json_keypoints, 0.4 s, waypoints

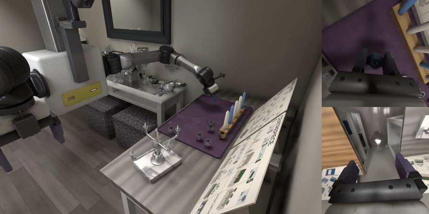R 500 -340 331, 0 0 -100, 0 100 0, 94. L 538 609 98, 32 39 -86, 78 -63 0, 40. Base. Camera 905 -400 593, -55 68 -48, 79 62 -2
{"right": {"points": [500.2, -339.9, 451.4, 500.0, -396.8, 331.4, 500.1, -282.8, 331.5]}, "left": {"points": [499.8, 561.5, 201.7, 561.1, 589.9, 98.0, 514.1, 627.6, 98.1]}, "base": [0.0, 0.0, 0.000]}

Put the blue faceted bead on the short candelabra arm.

{"right": {"points": [500.2, -340.0, 451.9, 500.0, -396.9, 331.9, 500.0, -282.9, 331.9]}, "left": {"points": [494.4, 421.3, 255.6, 552.8, 449.4, 151.6, 515.1, 482.7, 151.5]}}
